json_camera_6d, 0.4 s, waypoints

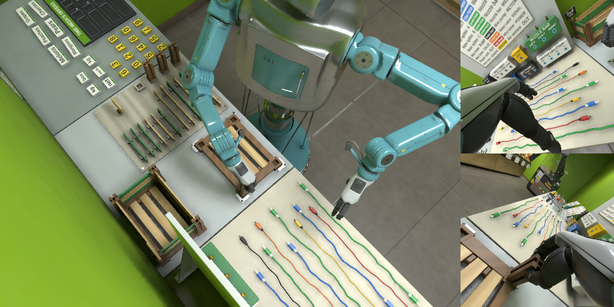R 52 105 1436, -1 41 91, 65 69 -31, 22, tips 15 28 124, 23 65 125, 7 65 125. L 367 148 1299, 0 38 92, 49 -80 33, 96, tips 15 12 123, 21 -106 124, 4 -106 125. Base. Camera 1476, 0 -38 -92
{"right": {"position": [0.052, 0.105, 1.436], "rotation": [0.759, -0.588, 0.278, 0.650, 0.694, -0.308], "gripper": 0.022, "thumb": [0.015, 0.028, 0.124], "index": [0.023, 0.065, 0.125], "middle": [0.007, 0.065, 0.125]}, "left": {"position": [0.367, 0.148, 1.299], "rotation": [-0.869, -0.458, 0.185, 0.494, -0.803, 0.333], "gripper": 0.096, "thumb": [0.015, 0.012, 0.123], "index": [0.021, -0.106, 0.124], "middle": [0.004, -0.106, 0.125]}, "base": [0.000, 0.000, 0.000]}

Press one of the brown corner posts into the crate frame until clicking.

{"right": {"position": [0.051, 0.104, 1.439], "rotation": [0.752, -0.597, 0.279, 0.659, 0.693, -0.294], "gripper": 0.007, "thumb": [0.018, 0.059, 0.112], "index": [0.021, 0.050, 0.120], "middle": [0.006, 0.050, 0.119]}, "left": {"position": [0.366, 0.149, 1.300], "rotation": [-0.869, -0.458, 0.184, 0.494, -0.804, 0.332], "gripper": 0.096, "thumb": [0.015, 0.012, 0.123], "index": [0.021, -0.106, 0.124], "middle": [0.004, -0.106, 0.125]}, "base": [0.000, 0.000, 0.000]}
